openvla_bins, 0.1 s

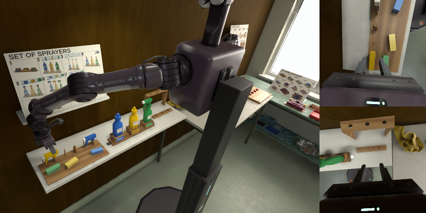R 105 -126 1422, -25 74 63, 71 -30 64, 40. L -556 218 995, -6 73 68, 68 53 -51, 38. Base. Camera 1691, 13 -84 -53

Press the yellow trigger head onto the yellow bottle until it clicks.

128 128 128 128 128 128 93 128 129 129 128 128 128 88 128 128 128
